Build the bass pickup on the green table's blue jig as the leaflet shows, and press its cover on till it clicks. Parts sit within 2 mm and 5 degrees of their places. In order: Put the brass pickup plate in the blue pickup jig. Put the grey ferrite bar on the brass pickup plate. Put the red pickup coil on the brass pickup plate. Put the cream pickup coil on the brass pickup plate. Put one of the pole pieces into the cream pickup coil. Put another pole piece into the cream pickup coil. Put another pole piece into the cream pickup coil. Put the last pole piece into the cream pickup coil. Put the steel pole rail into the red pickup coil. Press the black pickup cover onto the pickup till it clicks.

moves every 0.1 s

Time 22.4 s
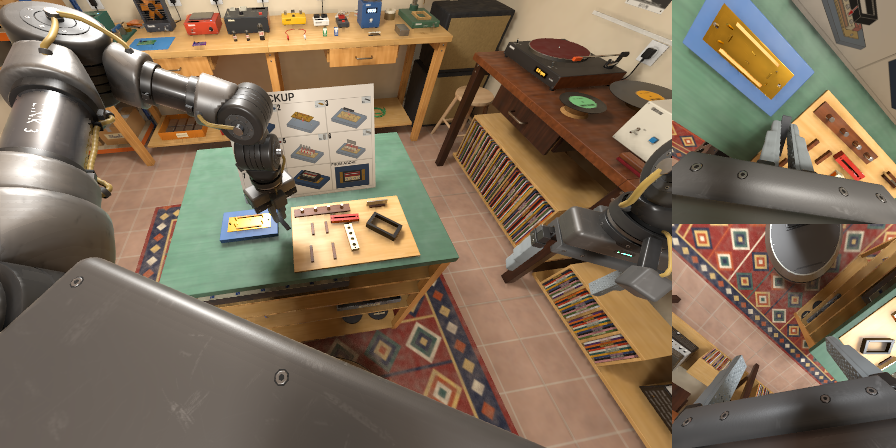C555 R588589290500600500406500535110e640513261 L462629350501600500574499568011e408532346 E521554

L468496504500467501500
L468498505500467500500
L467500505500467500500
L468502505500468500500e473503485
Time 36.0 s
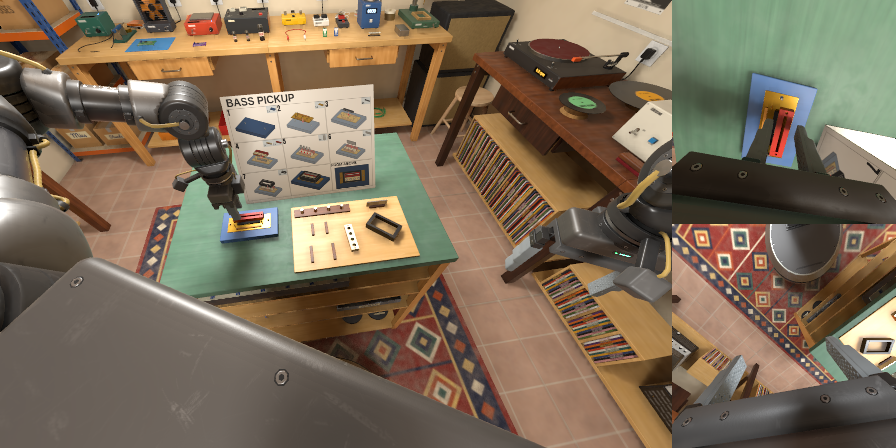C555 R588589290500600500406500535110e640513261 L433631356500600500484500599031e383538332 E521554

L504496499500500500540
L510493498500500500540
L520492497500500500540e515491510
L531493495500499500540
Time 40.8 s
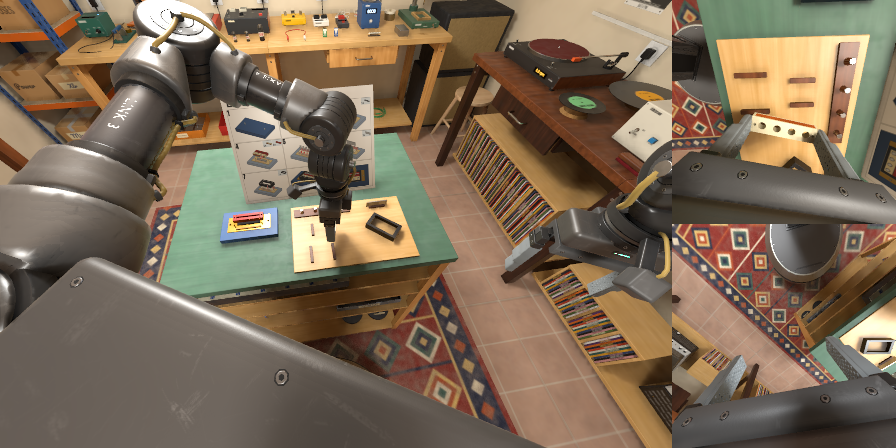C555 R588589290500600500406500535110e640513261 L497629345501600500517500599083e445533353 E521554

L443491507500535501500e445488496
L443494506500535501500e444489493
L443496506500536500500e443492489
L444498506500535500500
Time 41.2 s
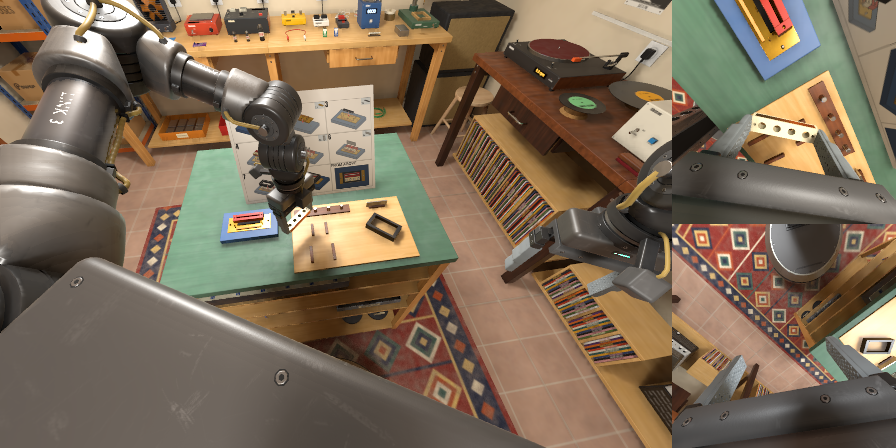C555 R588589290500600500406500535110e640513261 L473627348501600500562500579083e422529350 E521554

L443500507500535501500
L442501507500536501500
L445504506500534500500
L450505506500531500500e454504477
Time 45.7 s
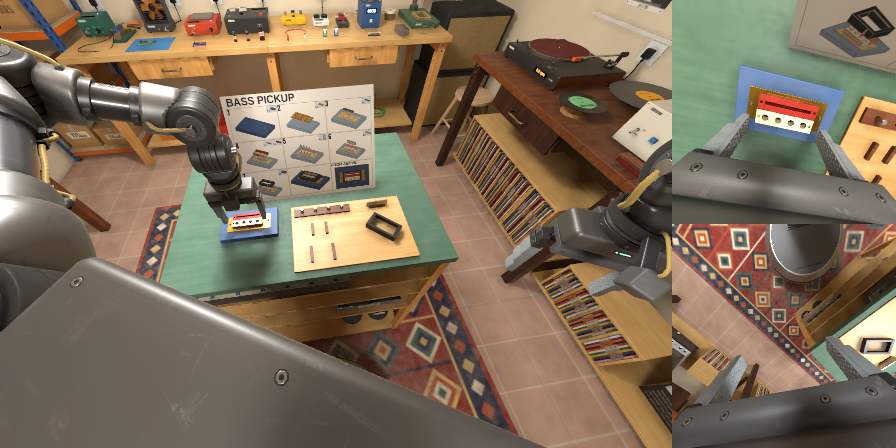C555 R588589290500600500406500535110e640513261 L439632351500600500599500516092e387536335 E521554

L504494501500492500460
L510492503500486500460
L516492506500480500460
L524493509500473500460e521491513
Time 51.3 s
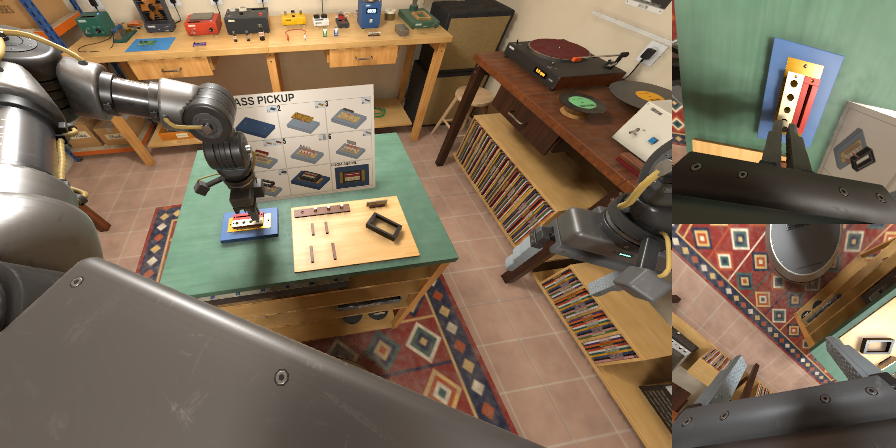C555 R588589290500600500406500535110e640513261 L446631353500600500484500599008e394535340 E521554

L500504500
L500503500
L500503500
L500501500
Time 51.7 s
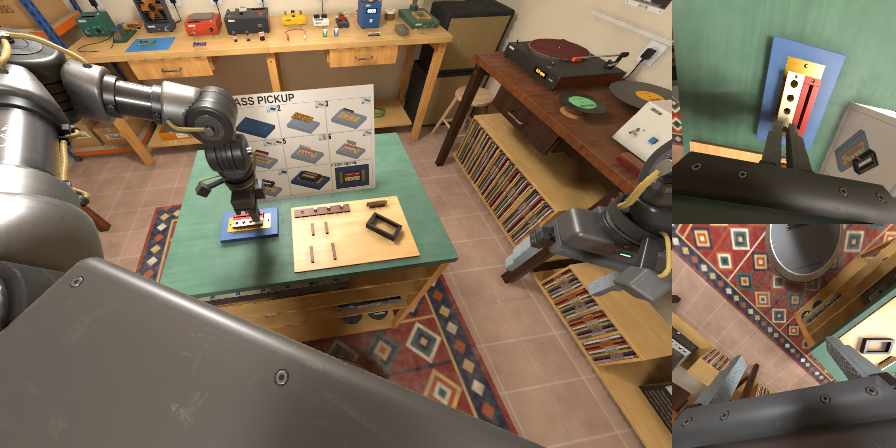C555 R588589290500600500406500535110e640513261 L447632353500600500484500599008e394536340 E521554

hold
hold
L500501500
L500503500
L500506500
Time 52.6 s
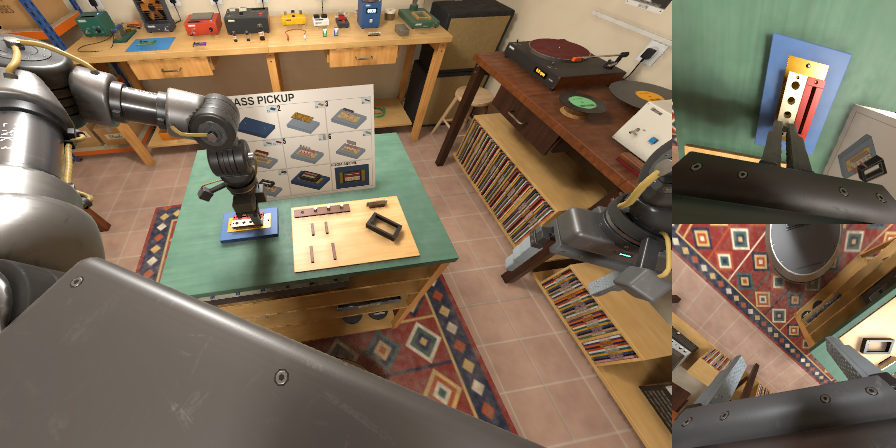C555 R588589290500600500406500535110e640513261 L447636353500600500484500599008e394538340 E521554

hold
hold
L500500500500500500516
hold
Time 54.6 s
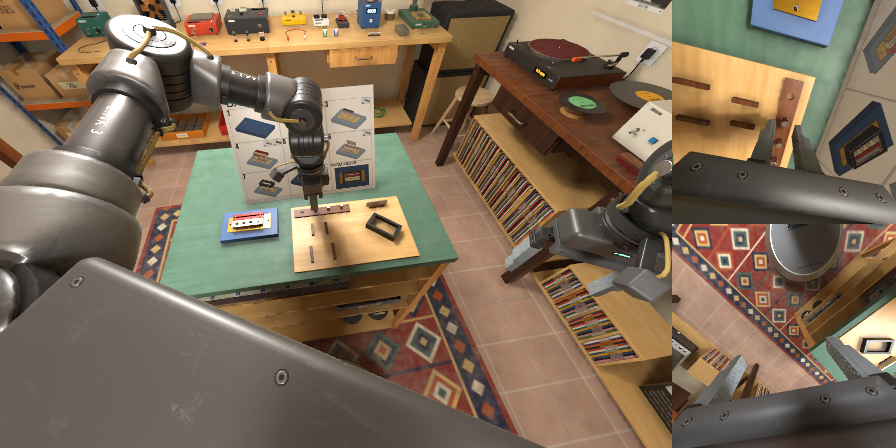C555 R588589290500600500406500535110e640513261 L486634367500600500484500599024e433538353 E521554

L501506501
hold
hold
hold
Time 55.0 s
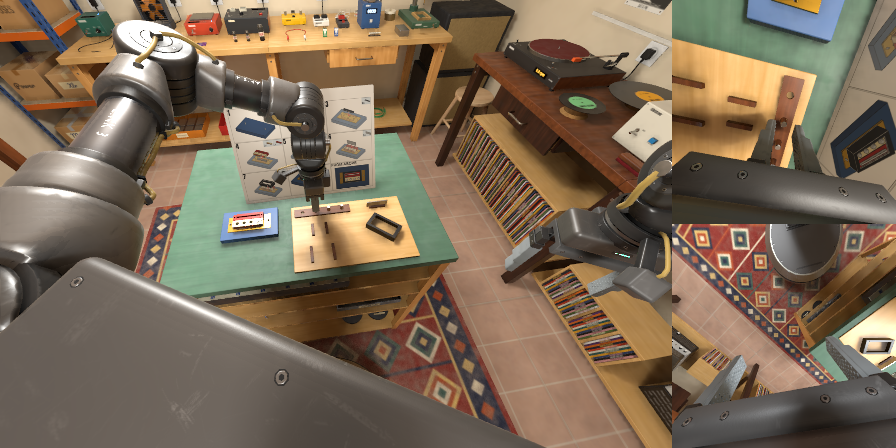C555 R588589290500600500406500535110e640513261 L486636367500600500484500599024e434539353 E521554

L500505499
L499509499
L499509500
L500506501
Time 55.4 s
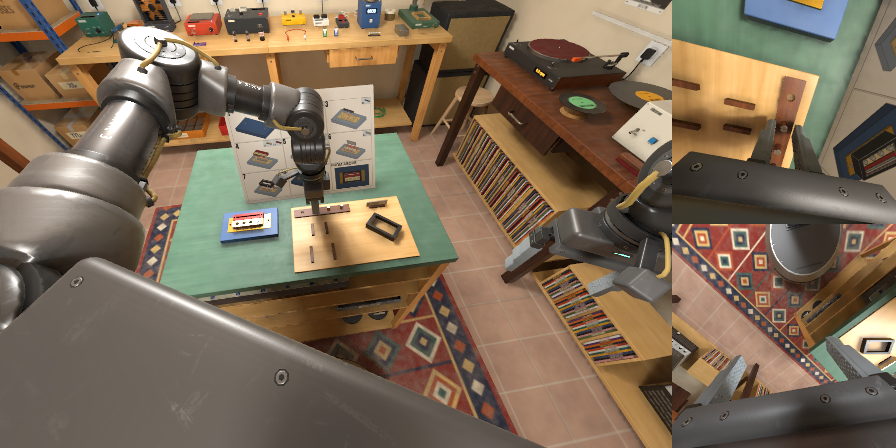C555 R588589290500600500406500535110e640513261 L486639367500600500484500599024e434541353 E521554

L500503500
L500501499500501500500
hold
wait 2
L500500500500500500476
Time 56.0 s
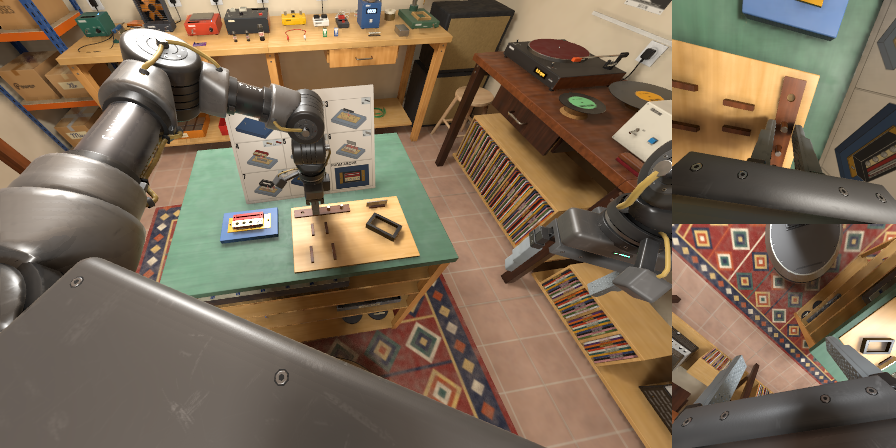C555 R588589290500600500406500535110e640513261 L486640367500600500485500599024e434541353 E521554

hold
hold
hold
hold
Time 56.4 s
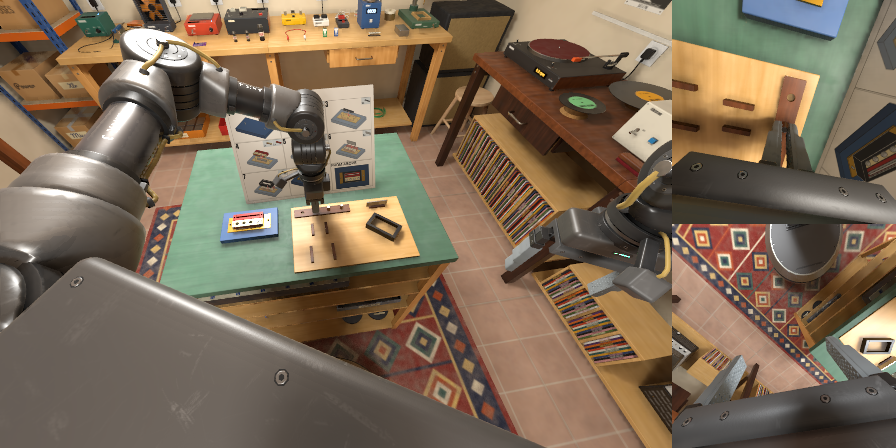C555 R588589290500600500406500535110e640513261 L486640367500600500485500599008e434541353 E521554

hold
L499497500
L499493500
L498485499e496488499
L496477498e493482498
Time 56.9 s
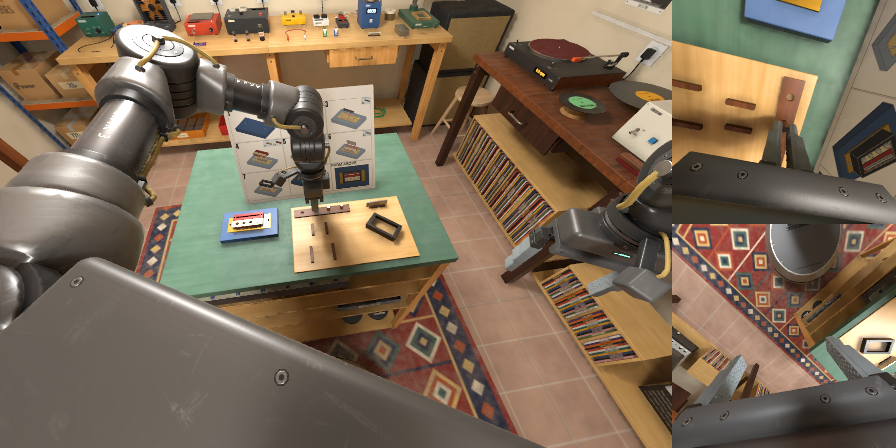C555 R588589290500600500406500535110e640513261 L486638367500600500485500599008e433539353 E521554

L487472496e483480496
L471472490e466479492
L457477486
L450485484
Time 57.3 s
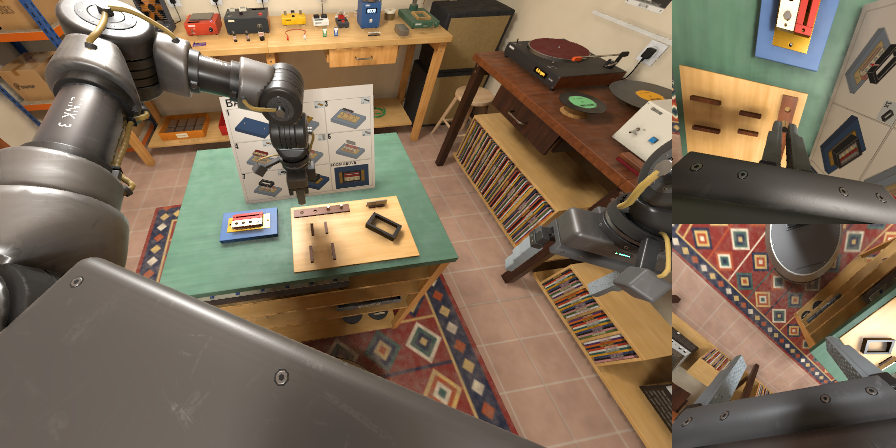C555 R588589290500600500406500535110e640513261 L475626363500600500485500599008e421531350 E521554

L447491483
L446496483
L450501483
L454505484
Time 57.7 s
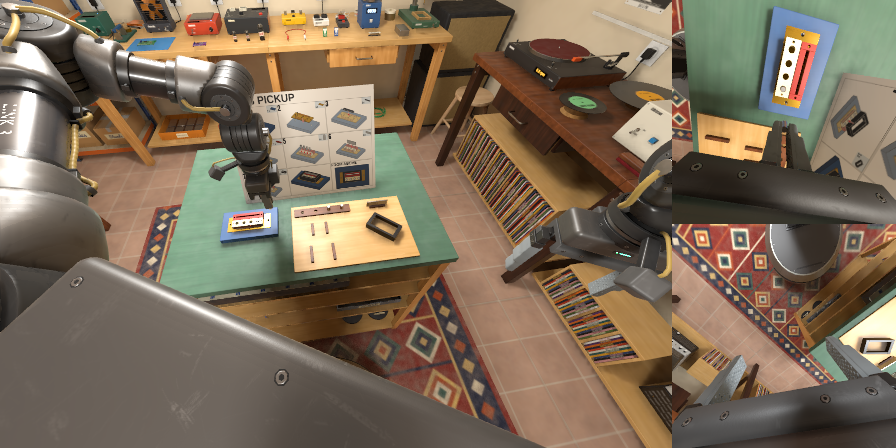C555 R588589290500600500406500535110e640513261 L454624356500600500485500599008e400531342 E521554

L462509487e467507482
L473512491e477507487
L485513496e487507493
L494511498e495506498
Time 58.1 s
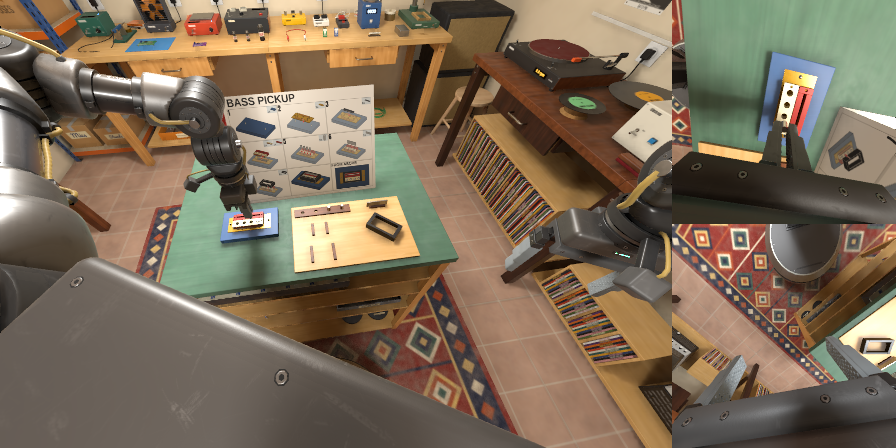C555 R588589290500600500406500535110e640513261 L442628352500600500485500599008e389534337 E521554

L499507500
hold
hold
hold
hold
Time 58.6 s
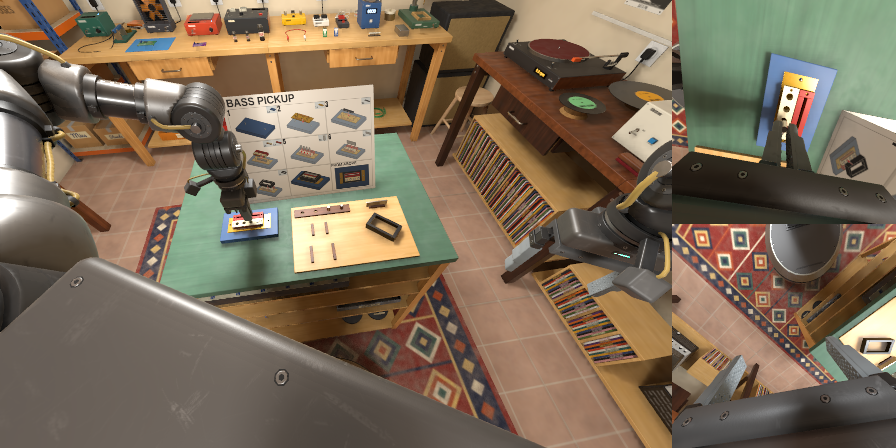C555 R588589290500600500406500535110e640513261 L442630352500600500485500599008e389536337 E521554

hold
L500502500
L500504499
L500505499
L500504500
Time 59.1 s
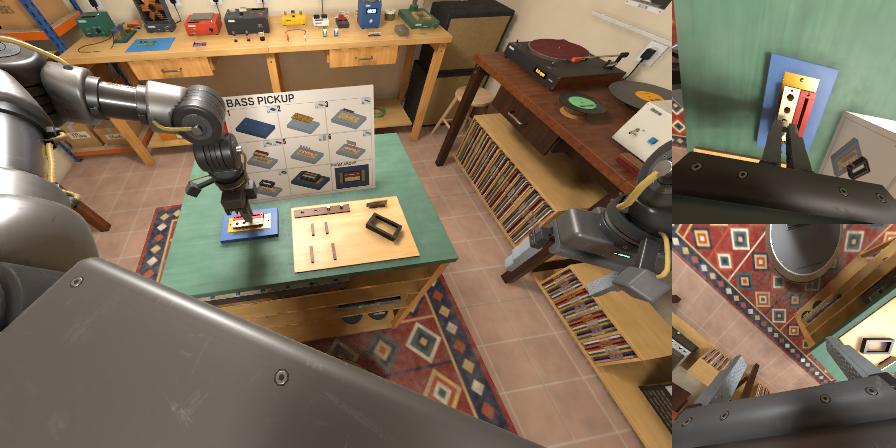C555 R588589290500600500406500535110e640513261 L442632352500600500485500599008e389536337 E521554

L500504500
L500503500
hold
hold
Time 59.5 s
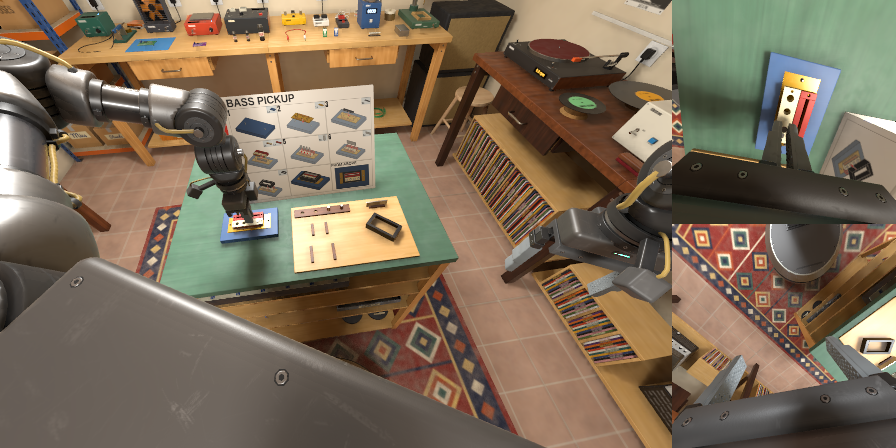C555 R588589290500600500406500535110e640513261 L442633352500600500485500599008e390537337 E521554

hold
L500501500
L500503500
L500506500
L500508500
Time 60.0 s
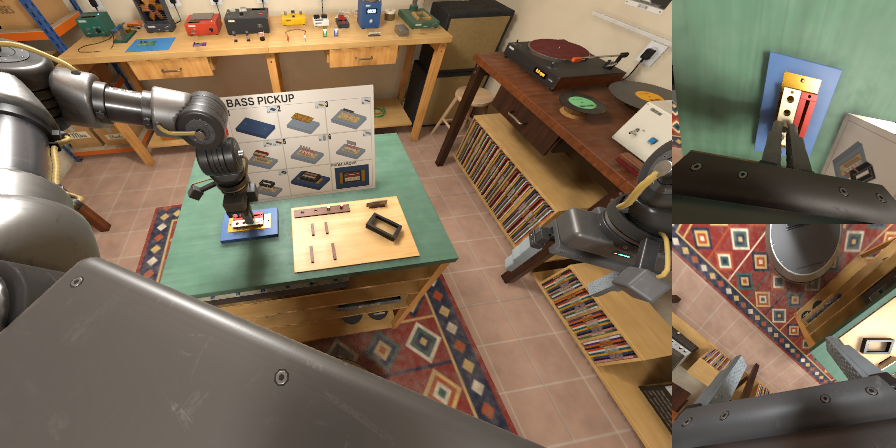C555 R588589290500600500406500535110e640513261 L442634352500600500485500599008e390538337 E521554

L500507500
hold
hold
L500500499
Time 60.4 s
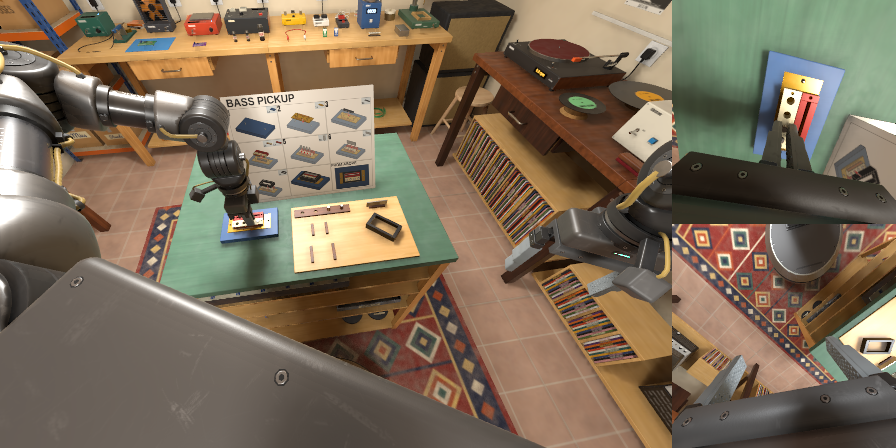C555 R588589290500600500406500535110e640513261 L442636352500600500485500599008e390539338 E521554

hold
hold
hold
L500500500500500500516
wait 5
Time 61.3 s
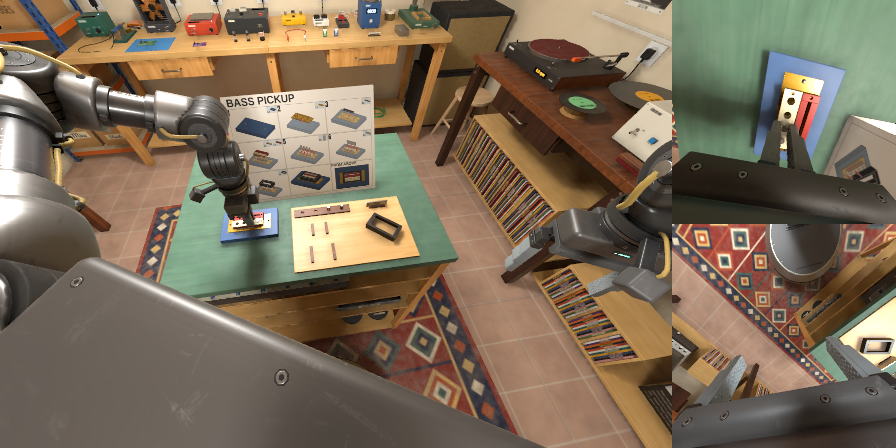C555 R588589290500600500406500535110e640513261 L442636352500600500485500599017e390539338 E521554

hold
hold
L501497500
L502492500
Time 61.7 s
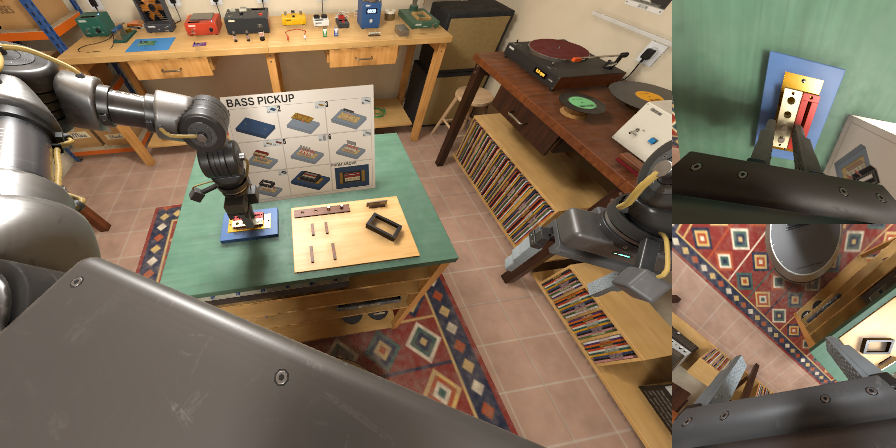C555 R588589290500600500406500535110e640513261 L442635352500600500485500599024e390539338 E521554

L509488503
L521487506
L535489510
L546492514e544490522
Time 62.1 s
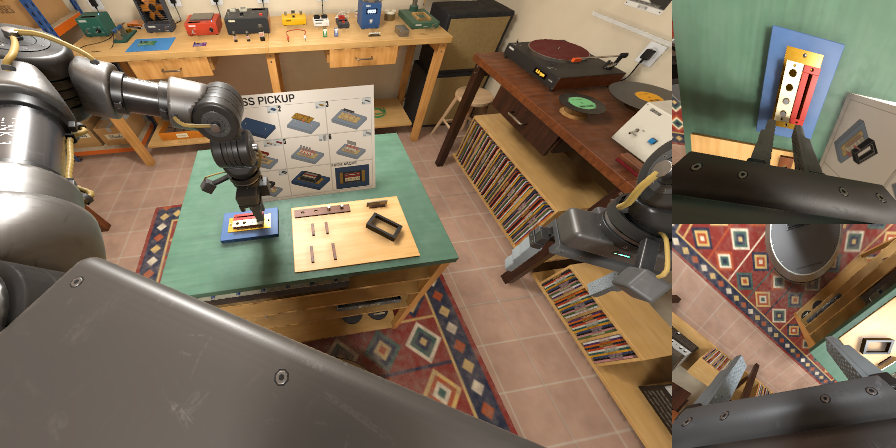C555 R588589290500600500406500535110e640513261 L452631355500600500485500599024e397536341 E521554

L554495516e552492523
L555497516e553495520
L555500516e554498517
L554502516
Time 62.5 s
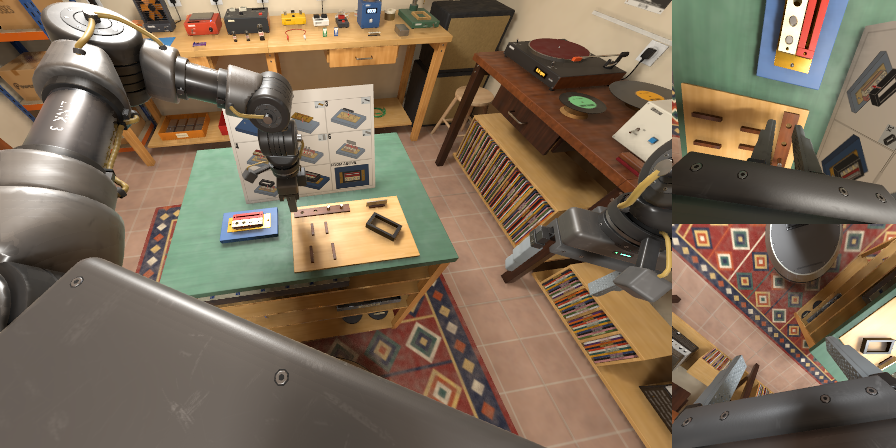C555 R588589290500600500406500535110e640513261 L472629361500600500485500599024e418533350 E521554

L552504515
L548505514
L540508511
L530511509
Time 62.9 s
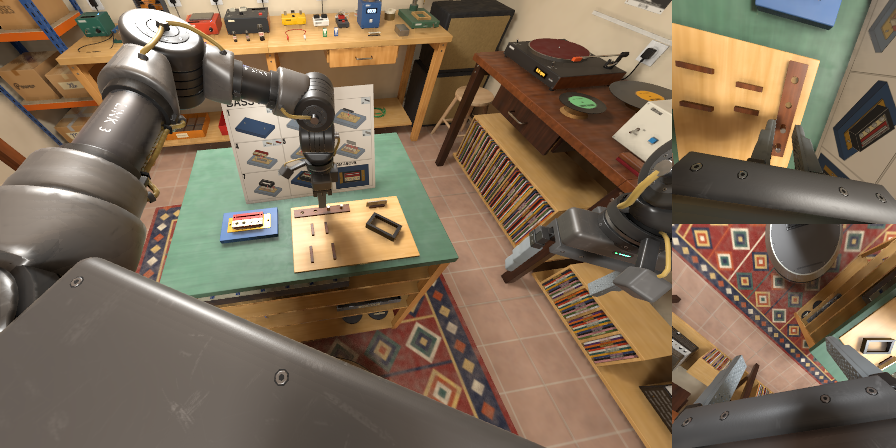C555 R588589290500600500406500535110e640513261 L491632367500600499485500599024e438536353 E521554

L518512505
L507510503
L501507501
hold
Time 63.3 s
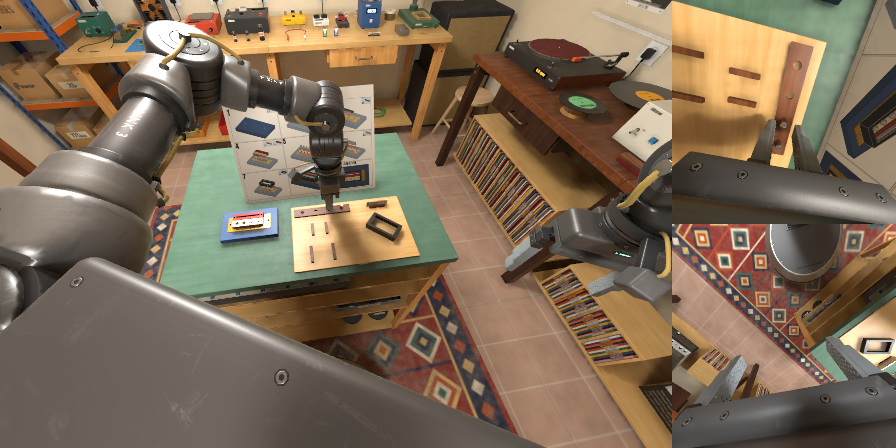C555 R588589290500600500406500535110e640513261 L496636368500600500485500599024e444539354 E521554

hold
hold
L500503499
L500508499
L500509500500499500500
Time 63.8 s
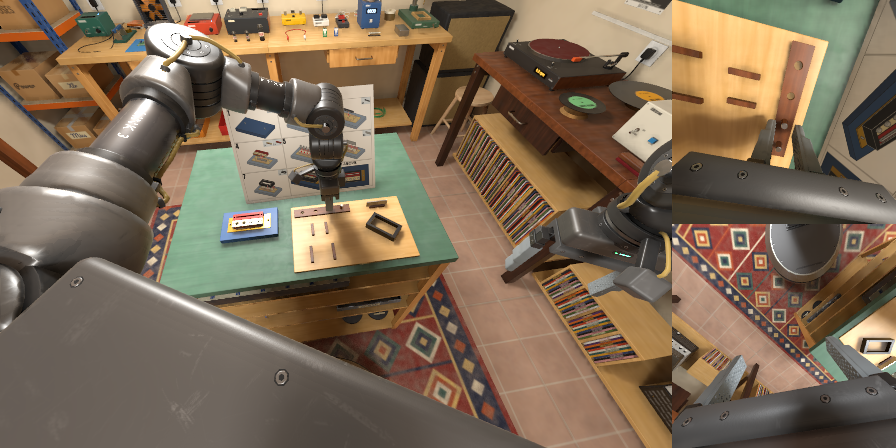C555 R588589290500600500406500535110e640513261 L496637368500600500485500599024e444540354 E521554

L500506500
hold
hold
hold
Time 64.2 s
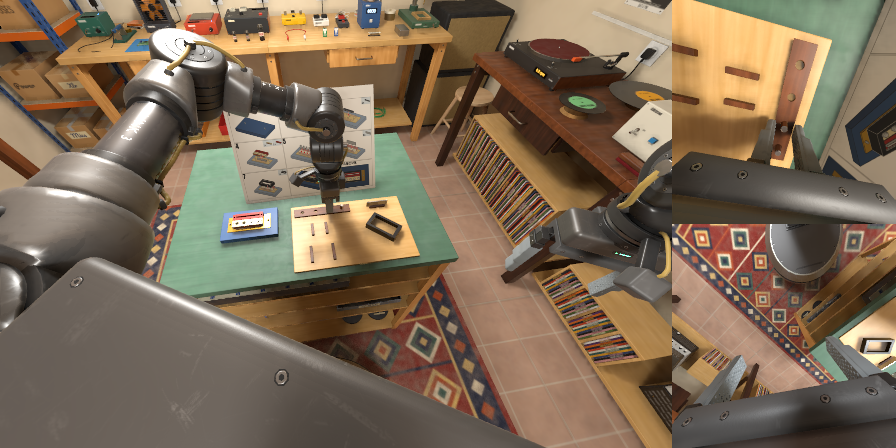C555 R588589290500600500406500535110e640513261 L496639368500600500484500599024e444541354 E521554

L500500500500500500476
hold
hold
hold
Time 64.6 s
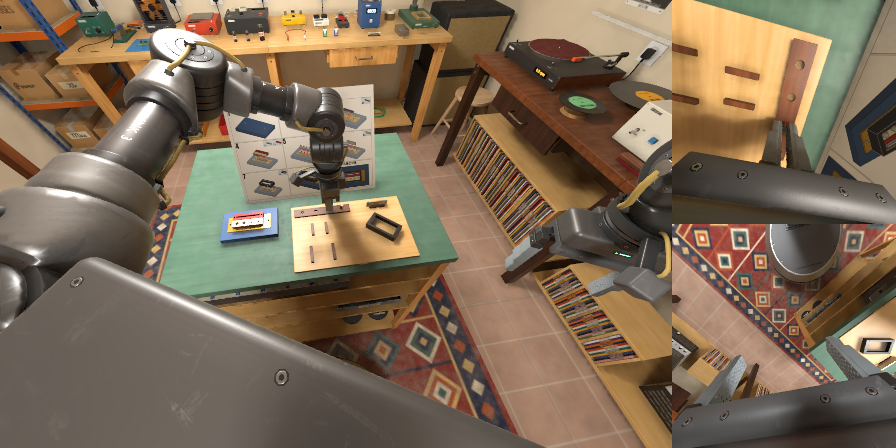C555 R588589290500600500406500535110e640513261 L496639368500600500484500599008e444541354 E521554

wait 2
L500497500
L500493500
L498485499
L495477498e493481498
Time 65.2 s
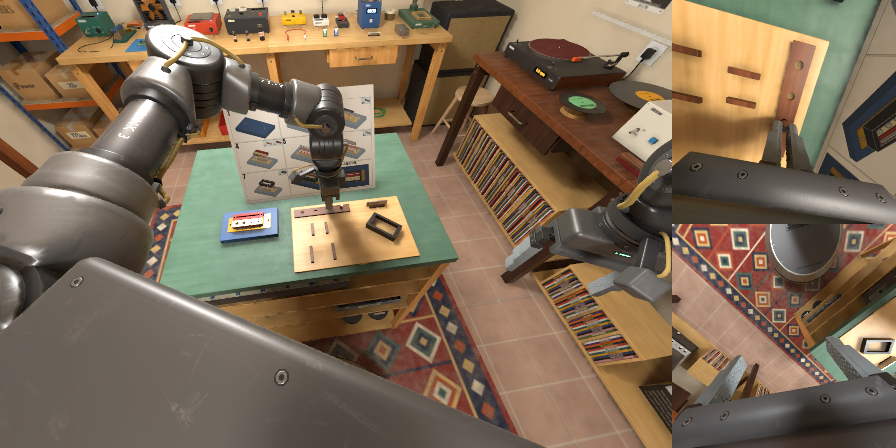C555 R588589290500600500406500535110e640513261 L496636368500600500484500599008e443540354 E521554

L483472495
L466474491
L453479487
L446486485
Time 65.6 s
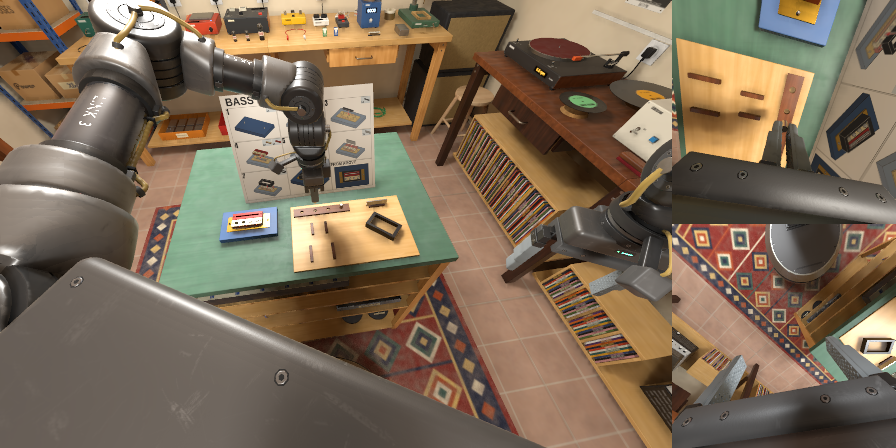C555 R587589290500600500406500535110e639513261 L487626366500600500484500599008e430531352 E521554

L444491484
L444495484
L444497484e445498481
L444500484e447500478
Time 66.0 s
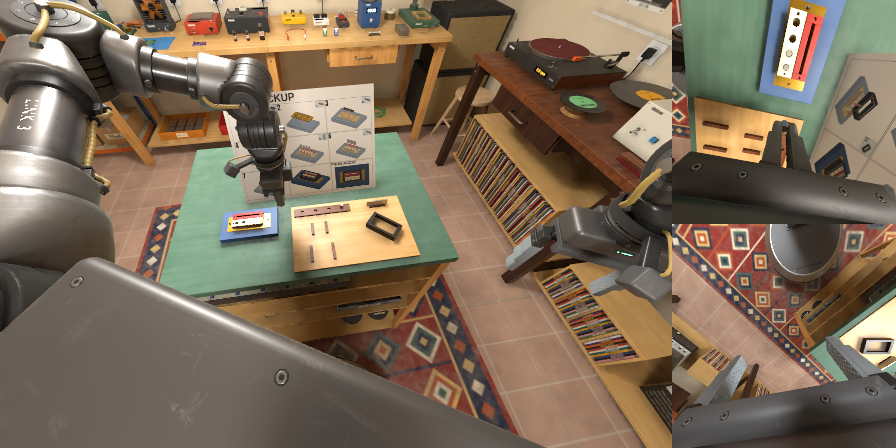C555 R588589290500600500406500535110e640513261 L464623359500600500484500599008e407530345 E521554

L446502484e451504476
L451506486e454507475
L461508489
L472512492
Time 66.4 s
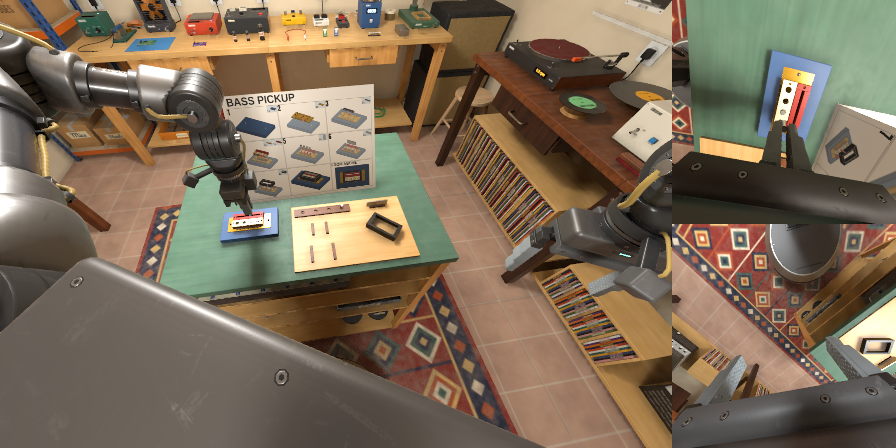C555 R588589290500600500406500535110e640513261 L442625353500600500484500599008e389533336 E521554

L483512495
L493511498
L499507500
L500503500
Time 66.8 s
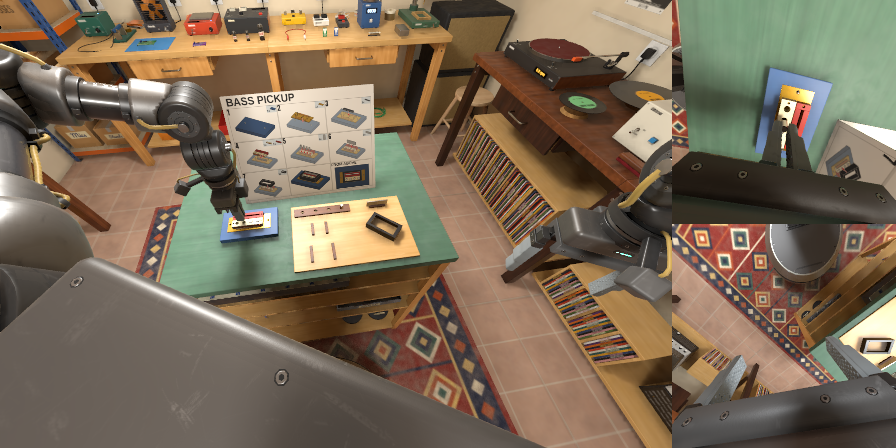C555 R588589290500600500406500535110e640513261 L437630351500600500484500599008e385536333 E521554

hold
hold
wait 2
L501502500
L501504500
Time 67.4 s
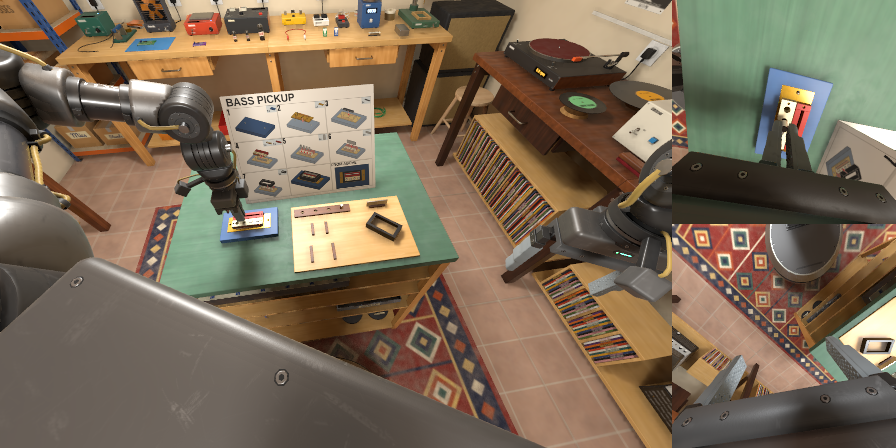C555 R588589290500600500406500535110e640513261 L437630351500600500484500599008e385536334 E521554

L500505500
L500504500
L500503500
L500502500
